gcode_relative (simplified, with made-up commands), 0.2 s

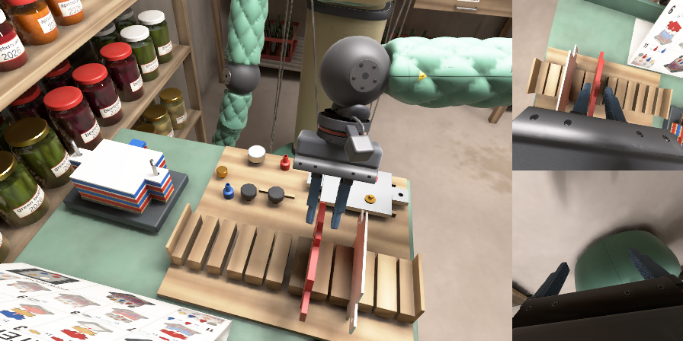R 267 -297 199, -36 34 -87, -87 -46 18, 110. L 812 141 1020, 47 5 -88, 12 -99 1, 25. Base. Camera 1115 158 1441, -62 -25 -74, -37 93 -1

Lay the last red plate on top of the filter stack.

T2 G91 G1 X-0.3 Y-0.8 Z-18.5
